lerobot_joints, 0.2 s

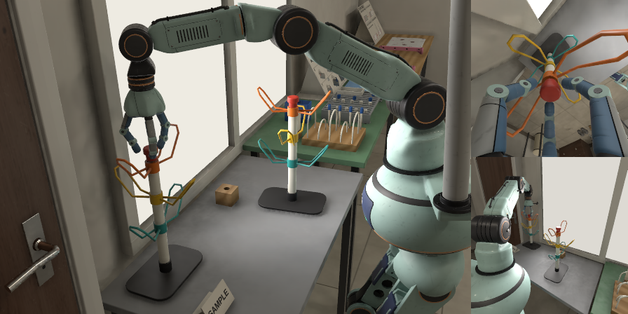R joints -19 47 44 -2 83 -162, 621 209 374, 0 1 -100, -100 -1 0, 46, tips 0 -31 146, 27 16 146, -27 16 147. Torso joints 305. Base. Camera 218 1193 830, 18 -89 -43, -98 -18 -4
{"j1.pos": -18.7, "j2.pos": 47.3, "j3.pos": 44.4, "j4.pos": -1.5, "j5.pos": 82.7, "j6.pos": -162.1, "grip.pos": 32, "thumb_x.pos": 0.0, "thumb_y.pos": -31.1, "thumb_z.pos": 146.5, "index_x.pos": 26.7, "index_y.pos": 15.5, "index_z.pos": 146.4, "middle_x.pos": -27.2, "middle_y.pos": 15.6, "middle_z.pos": 146.7, "t1.pos": 304.7, "forward.pos": 0.0, "left.pos": 0.0, "turn_left.pos": 0.0}

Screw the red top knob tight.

{"j1.pos": -18.7, "j2.pos": 47.1, "j3.pos": 44.5, "j4.pos": -1.7, "j5.pos": 82.5, "j6.pos": -162.6, "grip.pos": 33, "thumb_x.pos": 0.0, "thumb_y.pos": -31.2, "thumb_z.pos": 146.5, "index_x.pos": 26.4, "index_y.pos": 15.5, "index_z.pos": 146.4, "middle_x.pos": -26.9, "middle_y.pos": 15.6, "middle_z.pos": 146.3, "t1.pos": 304.7, "forward.pos": 0.0, "left.pos": -0.1, "turn_left.pos": 0.0}
